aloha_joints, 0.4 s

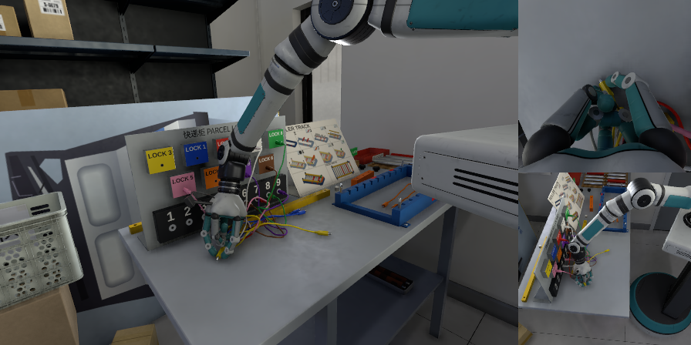R joints -38 69 70 32 51 58, 488 467 16, -31 27 -91, 68 -61 -41, 25, tips 0 17 120, 15 -5 147, -15 -21 75, 12 -15 97, -15 -5 147. Torso joints 765. Base. Camera -130 504 386, 94 -23 -27, -26 -96 -7
[-0.666, 1.201, 1.214, 0.552, 0.883, 1.006, 0.16, 0.000, 0.017, 0.120, 0.015, -0.005, 0.147, -0.015, -0.021, 0.075, 0.012, -0.015, 0.097, -0.015, -0.005, 0.147, 0.765, 0.000, 0.000, 0.000]

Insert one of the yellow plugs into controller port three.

[-0.635, 1.236, 1.175, 0.625, 0.937, 0.954, 0.20, 0.000, 0.027, 0.103, 0.015, -0.005, 0.147, -0.013, -0.018, 0.090, 0.012, -0.017, 0.093, -0.015, -0.005, 0.147, 0.765, 0.000, 0.000, 0.000]
